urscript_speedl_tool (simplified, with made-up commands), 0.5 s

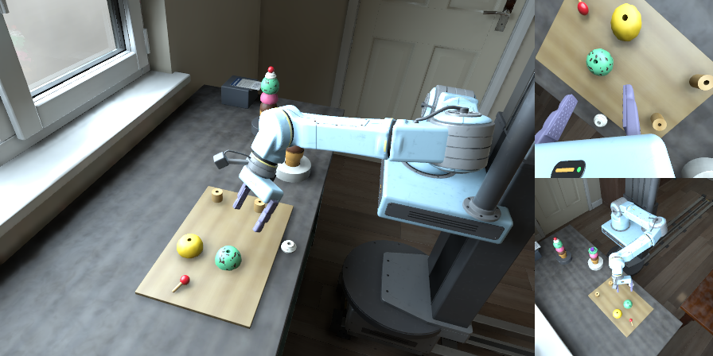R -30 537 608, -42 86 -29, -56 0 83, 72. Camera 1398, 3 60 80, 100 -6 0

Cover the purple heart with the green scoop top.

speedl(in_tool([0.028, -0.033, 0.092, 0.00, 0.01, 0.00]), a=5)
rq_move(1)
